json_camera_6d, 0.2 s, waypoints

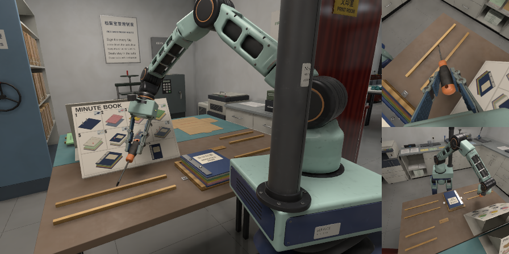R -209 76 804, -19 97 -18, -98 -16 15, 32. Base. Camera 411, -3 -96 -27
{"arm": {"position": [-0.209, 0.076, 0.804], "rotation": [-0.113, -0.201, -0.973, -0.975, -0.165, 0.147], "gripper": 0.032}, "base": [0.000, 0.000, 0.000]}

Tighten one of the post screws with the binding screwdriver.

{"arm": {"position": [-0.184, 0.063, 0.799], "rotation": [0.140, -0.093, -0.986, -0.986, -0.100, -0.130], "gripper": 0.000}, "base": [0.000, 0.000, 0.000]}
